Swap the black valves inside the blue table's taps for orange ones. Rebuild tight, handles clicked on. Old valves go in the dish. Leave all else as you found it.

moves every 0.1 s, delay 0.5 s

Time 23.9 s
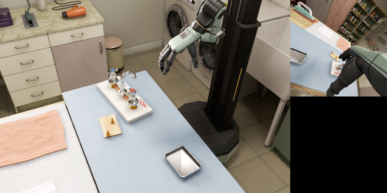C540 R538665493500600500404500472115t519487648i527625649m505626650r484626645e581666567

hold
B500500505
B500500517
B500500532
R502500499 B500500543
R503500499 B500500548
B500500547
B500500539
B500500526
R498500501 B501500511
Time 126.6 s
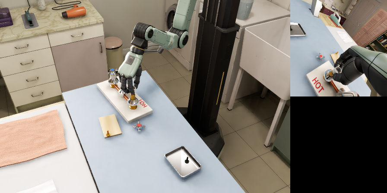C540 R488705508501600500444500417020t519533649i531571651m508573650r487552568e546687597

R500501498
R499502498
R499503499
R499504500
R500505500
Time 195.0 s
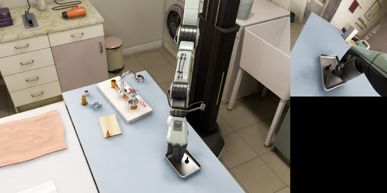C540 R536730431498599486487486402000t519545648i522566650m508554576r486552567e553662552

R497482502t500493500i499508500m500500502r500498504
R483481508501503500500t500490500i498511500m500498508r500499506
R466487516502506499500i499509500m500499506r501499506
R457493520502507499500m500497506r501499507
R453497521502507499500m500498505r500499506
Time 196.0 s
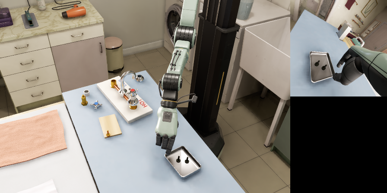C540 R521722438498599488478488403013t519533648i520579650m509551584r487549576e547666558

R454500521503507499500m500501502
R454501521503508499500
R454501520502508500500
R455500520502507500500m500501501
R458500519502507500500
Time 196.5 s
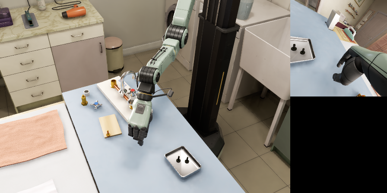C540 R495722450498600493464493407014t519533648i520580650m508551588r486548579e537667562

R467500515502507500500
R479500510502507500500
R490499504502504500500
R498500501501501500500
hold
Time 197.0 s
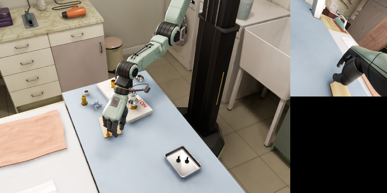C540 R467723463500600498450498413014t519533648i520580650m508552590r486548579e526662564

hold
R500506500t500501500i500498500
R500512500t500504500i500495500
R500512500i500495500
R500510499t500504500i500494500
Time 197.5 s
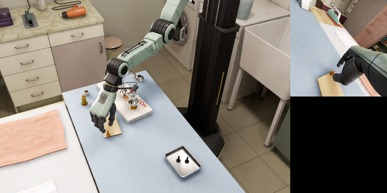C540 R461723465500600500445500417015t519533648i520580650m508552590r486548579e523660563

R500507500t500503500i501494500
R500504500t500503500i501494500
R500502500t500503500i501494500
R500501500t500504500i500494500
Rt500504500i500494500
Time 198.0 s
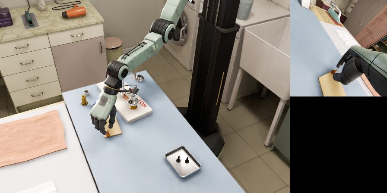C540 R461727465500600500445500417009t519536648i521575650m508552590r486548579e523660563

Rt500504500i501495499
Rt500504500i501496499
Rt501503499i501496498m500500499
Rt501506498i501492498m500500497r500501498
Rt501509496i502489496m500499496r500500496
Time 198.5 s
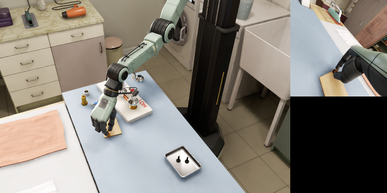C540 R461729465500600500445500417000t519541648i522567651m508553590r486548579e523659562

Rt501509497m500500496
R500498501t501510497i502489496m500500496r500500497
R500491503500501500500i501490497m500500496r500500497
R500484507500503500500m500500496r500500497
R500482518500504500500m500500496r500501497
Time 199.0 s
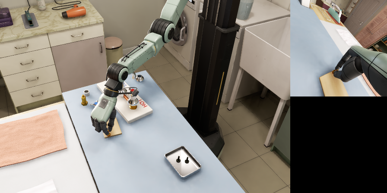C540 R461729465500600500445500417000t520543648i522564651m508553588r486549578e523659562

R500484528500504500500m500500496r500501497
R500485534500504500500
R499486542501504500500m500501497r500501497
R499489547501505499500
R500490549501505499500
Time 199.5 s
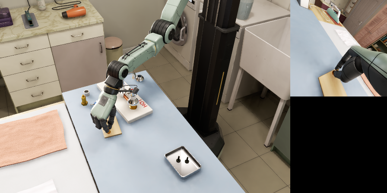C540 R461724468500600500442500418000t519543648i522563651m508552581r486549573e525664567

R500491549501505500500m500501499r500502498
R500491550501505500500
R500491550501505499500
R500491550501505499500
R499491549501506499500
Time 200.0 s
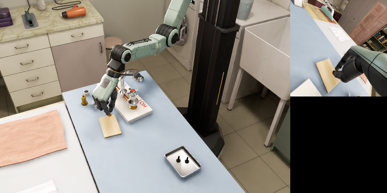C540 R461717490500600499435499424000t519543648i522563650m508553577r486550569e532677583

R499491549501506499500
R500493550501505500500
R500496550501505500500
R500501547501505499500
R499510540501505499500
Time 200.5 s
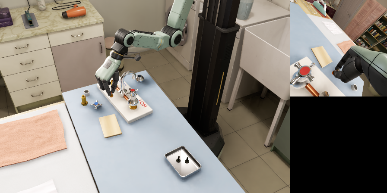C540 R461711520500600499427499431000t519543648i522563650m508554576r486552567e539685598

R499517528501505500500
R500517514501504500500
R500512504
R499506500501501500500
hold
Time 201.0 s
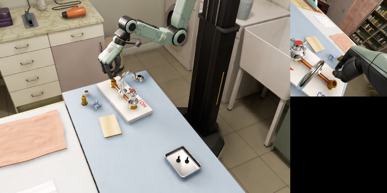C540 R461710545500600499421499439000t519543648i522563650m508554576r486552567e546690611

R500500500t503510497
hold
R500500499
R498501498
R497502497
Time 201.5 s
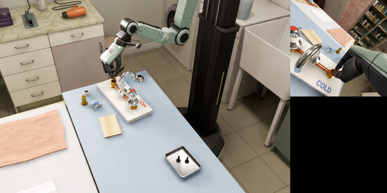C540 R461716549500600500418500442000t519543648i522563650m508554576r486552567e549691613

R498504498
R500506500
R501506501
R500505500
hold
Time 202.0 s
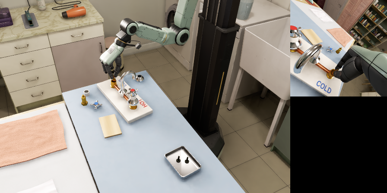C540 R460716548500600500418500442000t520543648i522563650m508554576r486552567e549691613

R500501500
hold
hold
Rt502509498i501492498
Rt501499501i500507502m500497509r500499501
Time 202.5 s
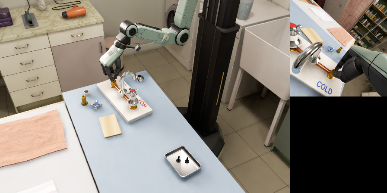C540 R460719548500600500418500442000t520543648i522563650m508554576r486552567e549691613

Rt500478504i499530504m499503539r500498503
Rt499461503i502551501m499534565r500497507
Rt499453499i507548498m500562560r500498509
Rt500466496i507528497m501566533r500498509
Rt500480495i506516496m502541508
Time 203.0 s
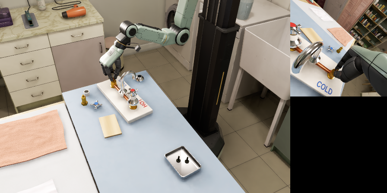C540 R460718548500600500418500442000t520542649i522563651m508553578r486552567e550691613

Ri503508498m501519500r500500503
Rt500497499
R500496500t500503501i501500499m500496500
R500488500t500508501i501495500m500490500
R496482496500499500500t500511501i500492500m500488500
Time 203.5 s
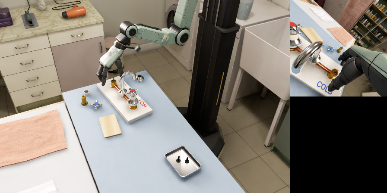C540 R460719548500600500418500442110t520490649i529620651m508619650r486548579e550691613

R484481487500496500500t500511500i500494498m500489500
R473486478500494500500t500510500m500489500
R465497472500493500500t500510500i500496499m500489500
R462507469500493500500t500511500i500494500m500489500
R462510469500493500500t500511500i500491500m500489500
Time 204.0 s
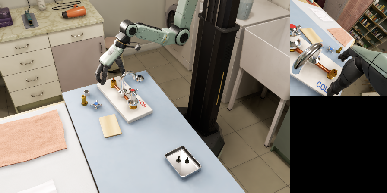C540 R460715548500600500419500442104t520493649i530615652m508617650r486549580e547690612

R464511470499492501500t500511500i500489500m500489500
R465511472499493501500t500510500i500489500m500489500
R468510475499493501500t500510500i500489500m500495500
R476508481499493501500i500489500m500496500
R486505488499494501500t500501500i500499500m500498500r500500499
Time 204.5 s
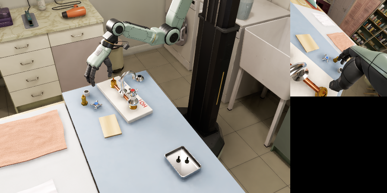C540 R441713532501600501427501432071t520512649i530605650m508598650r486549580e528682600

R495502495t500498500i501500500m500499500r501500500
Rt500501500i500498500r501500500
Rt500503500m500499500r500499500
Rt500501500i500499500m501500500r499500500
Rt500501500i500499500m500501500
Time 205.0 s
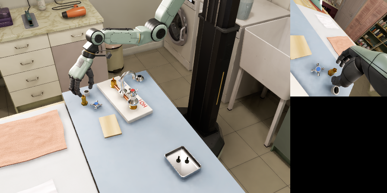C540 R426718520501600500437501422046t520524649i530589650m508588650r486549580e513671591

Rm500501500
R500501500
R500501500m500499500
hold
hold
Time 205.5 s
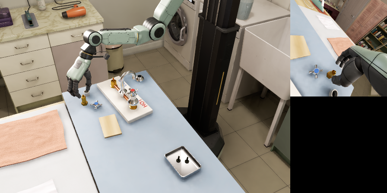C540 R426718520500600500437500422044t520524649i531589650m509587650r486548579e514672591

R499509500t500503500i500497500m500498500
R499518500t500505500i500495500m500495500
R500519500t500505500i500495500m500495500
R500516500t500505500i500495500m500495500
R500514500t500504500i500495500m500495500
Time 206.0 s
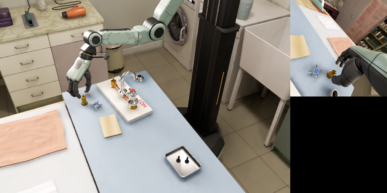C540 R426719520500600500437500422044t520525649i530588650m508587650r486548580e514672591

R501512500t500504500i500495500m500495500
R500509500t500505500i500495500m500495500
R500506500t500505500i500495500m500495500
Rt499505500i500495500m500495500
Rt499500500i500495500m500495500
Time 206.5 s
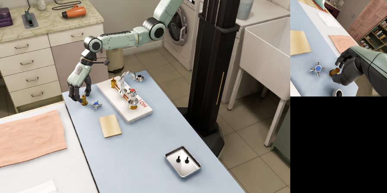C540 R426728520500600500437500422030t520531649i530580650m508580650r486548580e514672591

Ri500494500m500495500
Ri500494500m500500499
Ri500494500m500501500
Rt500503499i500499499m500498499
Rt501511497i499497498m500494498r500500499
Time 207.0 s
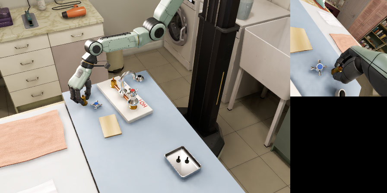C540 R426731520500600500437500422017t519536649i531572650m508572650r486548580e514672592

Rt502515497i499496498m500493498r500500496
Rt502514497i499494498
R501498501500499500500t502515496i499493497m499493497r500500496
R503492503500496500500t501514496i498492497r500500497
R506485505500492500500r500500497
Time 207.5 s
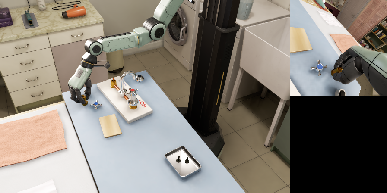C540 R426731520500600500437500422014t519536649i531568650m508570649r486548579e514672592

R514481511500488500500r500501497
R521480517500484500500t501515496r500501497
R524481520500482500500t501517495i499491497m500492497r500501497
R524482520500482499500t501519494m500491496r500501497
R524484520500482499500t502520494i498490497m500490496
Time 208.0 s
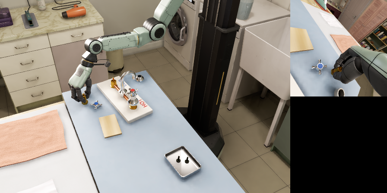C540 R428726521500600500445500417012t520538649i530568650m508570649r486549573e514673593

R524484519501482499500r500501498
R525485520501482499500r500502498
R525484521500482499500
R526485521500482498500
R525486521501482498500
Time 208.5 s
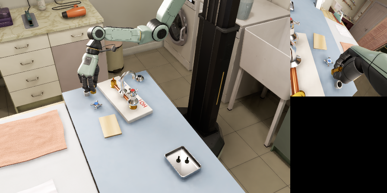C540 R440717531499600499472499404011t520538649i531567650m508570649r486550569e519678600

R525488520501482499500
R523491519501483499500
R516499513501487499500
R508505506500492499500
R503505502500496499500
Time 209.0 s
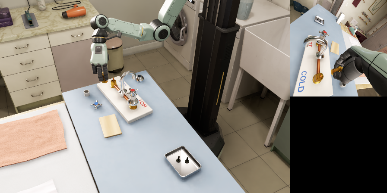C540 R454709542499600499506499400011t520538649i531567650m509570650r486552567e521680605

hold
R499500500501500499500
hold
hold
hold
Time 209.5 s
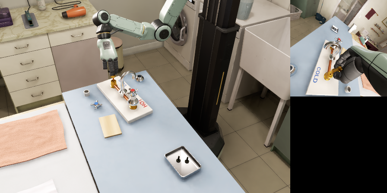C540 R461708548499600499526500404011t520538649i531567650m509570650r486552567e523681607

hold
R500499500
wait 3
R501501501
R501503501
R500506501
R500508500
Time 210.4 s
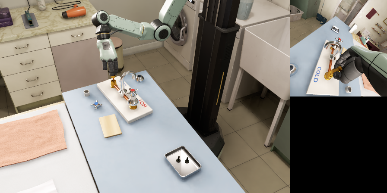C540 R461708548500600500526500404011t520538649i531567650m509570650r486552567e522681606

R500510500
R500510500
R500509501
R501506501500503500500
R501503500500519500500
R500502500500535501500t501519494m499489495
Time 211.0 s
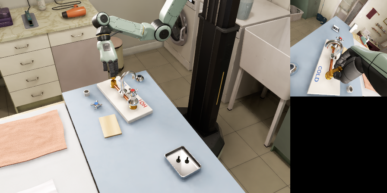C540 R461711549500600500526500404011t520538649i531567650m509570650r486552567e523682607

R500501500500541501500
R500501500499540500500
R500501500499539500500
R500501500500537500500
R500501500500535501500
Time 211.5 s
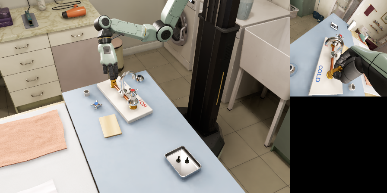C540 R461715549500600500507500400011t520539649i531568650m509570650r486552567e531685610

R500501500500534501500
R500501500500524501500
R500501500500510501500
R500501501500502500500
hold
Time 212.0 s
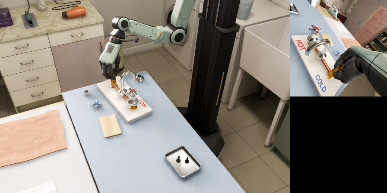C540 R461715548501600500438500422011t519539649i531568650m508570650r486552567e547690613

Rt501517495i498492497m499490496
Rt500508498i499496499m500495498
R500502500t500499500i500501500m501500500
Rm500501500
Ri500501500
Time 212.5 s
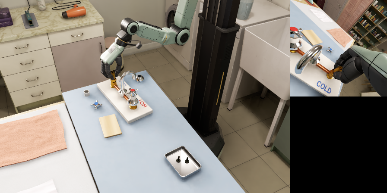C540 R461715548500600500418500442011t519539649i531568650m508570650r486552567e549691613

Rt500499500m500501500
Rt500498500i500502500m500502500
Rt500494500i500507500m500507500r500499502
Rt500492500i500514499m500511499r500497507
R496499497t500494500i500511500m500509500r500497508
R490497493t500498500i500506500m500504500r500498508
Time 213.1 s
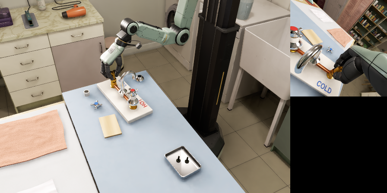C540 R461715548500600500418500442015t519537649i531570650m508572650r486552567e550691613

R491497491r500499506
R497499491t501502500
R499499491t501507499r500500502
R498499491t502510499
R506499491t502511498r500500501
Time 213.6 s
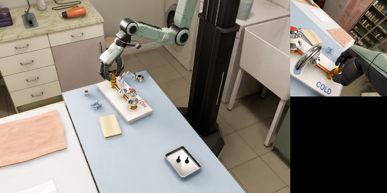C540 R459715547500600500419500442035t519528649i531582650m508583650r486549575e547690612

R520500492t501513498
R526501504
R523500518t499499500
R510499518t499496501
R496500509
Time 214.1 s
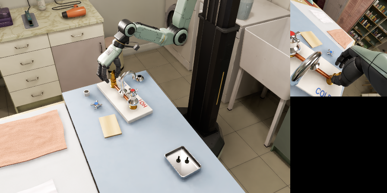C540 R460714543500600500418500442035t520528649i531582650m508582650r486548579e546690610

R488502509m499495499
R488501514t500499500
R490500517m498492498
R490499517m498491498
R493499515i499497499m499493498
